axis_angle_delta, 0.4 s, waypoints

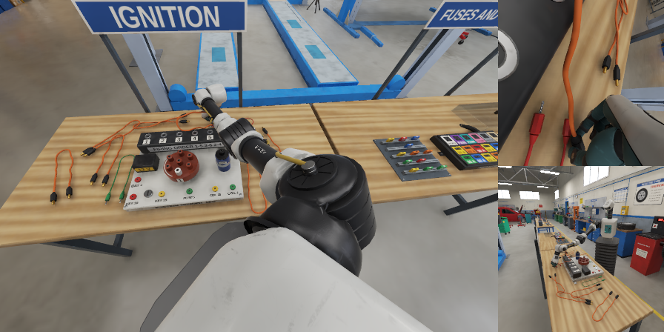R 610 -516 18, -5 -45 -89, 87 43 -26, 5, tips 15 31 124, 16 58 125, 6 44 74, -10 41 65, -21 39 59. Base. Head -52 55. Camera 52 -62 640, 32 -45 -83, -79 -61 3

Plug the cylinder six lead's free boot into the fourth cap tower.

position: 0.0 0.0 0.0; gripper: 0.0; thumb: 0.1 1.1 -0.3; index: 0.2 -1.0 -0.3; middle: 0.0 0.0 -0.5; ring: 0.0 0.0 -0.4; little: 0.1 0.1 -0.4
base: 0.0 0.0 0.0
